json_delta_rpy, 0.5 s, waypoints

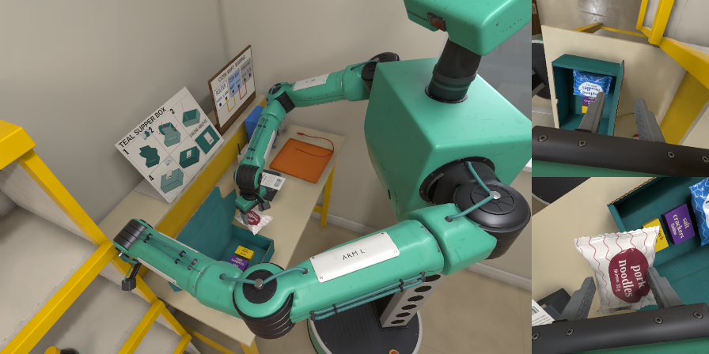R 507 -140 1021, 1 1 -100, 73 68 1, 70. L 755 108 1134, -6 -11 -99, 87 -49 0, 40. Base. Camera 446 530 1931, 0 -69 -73, -100 7 -6

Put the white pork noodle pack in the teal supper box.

{"right": {"position": {"x": 64.1, "y": 88.7, "z": -21.0}, "rotation": {"roll": -0.2, "pitch": -0.2, "yaw": 16.7}, "grip": 0.62}, "left": {"position": {"x": -0.1, "y": 0.6, "z": -0.1}}, "base": {"forward": -0.1, "left": 0.0, "turn_left": 0.0}}
